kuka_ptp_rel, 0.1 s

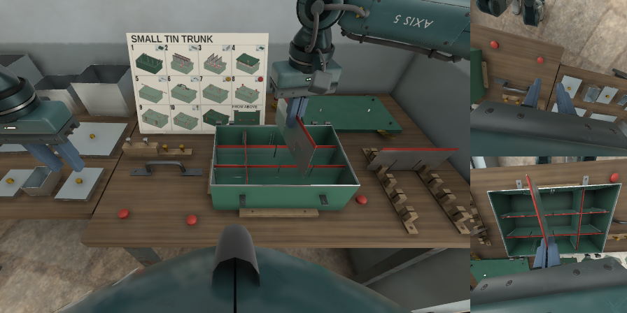R joints 103 33 -93 97 -79 93 -126, 462 -122 1003, 0 0 -100, -18 98 0, 1. L joints -28 116 31 124 109 -78 45, 354 308 990, 0 0 -100, 0 100 0, 30. Torso joints 359. Base. Head 0 48. Camera 108 0 1285, 67 0 -74, 0 -100 0

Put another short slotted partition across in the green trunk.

R: PTP_REL {A1 -0.58, A2 -0.94, A3 -0.30, A4 -0.68, A5 -0.48, A6 -0.33, A7 -0.95}
R: GRIP(0.2)
L: PTP_REL {A1 -0.03, A2 -0.06, A3 -0.04, A4 -0.06, A5 -0.03, A6 0.00, A7 -0.09}
